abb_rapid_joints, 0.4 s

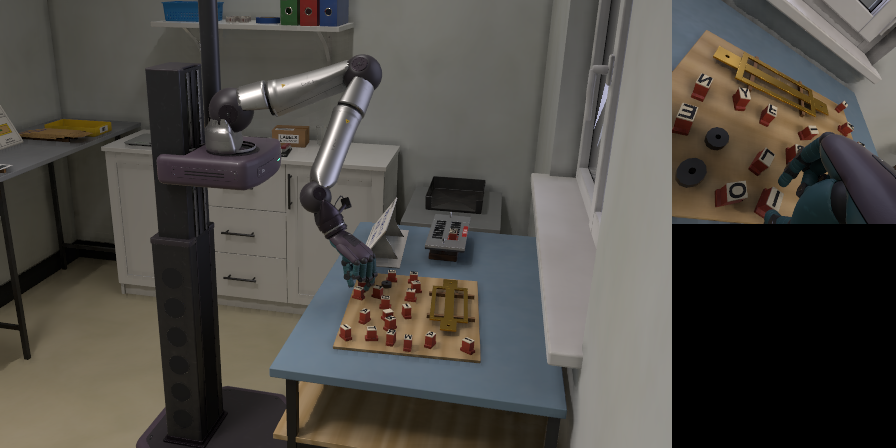R joints -13 74 -42 120 -30 -53 56, 442 -165 46, 0 0 -100, 96 -28 0, 14, tips 16 27 124, 16 68 125, 6 44 74, -10 40 65, -21 39 59. Torso joints 845. Base. Camera 750 -1660 750, -22 91 -34, 97 24 1
MoveAbsJ [-12.6,74.0,-42.4,120.3,-30.3,-52.7,56.1], vmax, fine, tool0;
g_MoveTo 14.0;
Set_thumb [15.5,26.8,123.8];
Set_index [15.8,68.1,124.5];
Set_middle [6.2,43.5,73.9];
Set_ring [-9.6,40.4,65.4];
Set_little [-21.1,39.0,59.2];
Set_torso [845.1];
Set_base [0.0,0.0,0.0];

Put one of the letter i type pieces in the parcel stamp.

MoveAbsJ [-12.3,75.6,-41.5,119.4,-28.8,-53.1,55.5], vmax, fine, tool0;
g_MoveTo 16.9;
Set_thumb [14.8,23.2,124.9];
Set_index [15.0,69.8,125.8];
Set_ring [-9.8,40.3,66.0];
Set_little [-21.2,39.1,59.3];
Set_base [0.0,0.1,0.0];
